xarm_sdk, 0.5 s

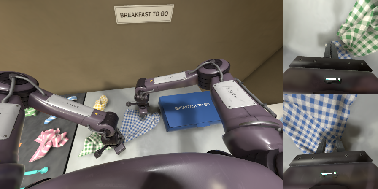R 444 -59 31, 0 0 -100, 100 2 0, 33. L 258 108 27, 0 1 -100, 86 50 0, 2. Base. Head -8 52. Camera 131 -10 670, 61 -9 -79, -14 -99 0
right.set_servo_cartesian([444.3, -59.4, 30.8, 180.0, 0.2, 91.3])
right.set_gripper_position(257)
left.set_servo_cartesian([258.0, 107.6, 26.8, 179.9, -0.6, 120.3])
left.set_gripper_position(15)
base.move(0.0, 0.0, 0.0)
head.move(-8.0, 51.9)

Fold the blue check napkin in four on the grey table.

right.set_servo_cartesian([443.7, -55.7, 16.3, 179.9, 0.1, 91.3])
left.set_servo_cartesian([257.9, 107.5, 26.8, 179.9, -0.6, 120.3])
left.set_gripper_position(29)
base.move(-0.1, 0.0, 0.0)
